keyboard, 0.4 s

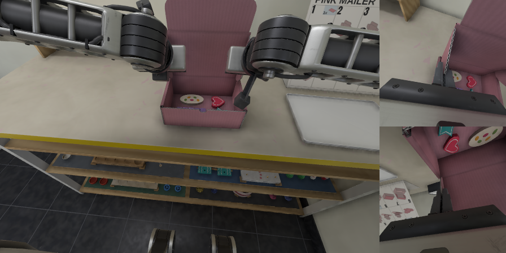R 146 224 390, 11 62 78, -99 -1 14, 2. L -61 225 406, 3 62 79, 100 -1 -3, 2. Base. Head 5 50. Camera 373, 0 77 64, 100 0 0

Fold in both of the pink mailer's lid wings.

R> f3 s3 i2 x2 L> f3 s3 i2 x2
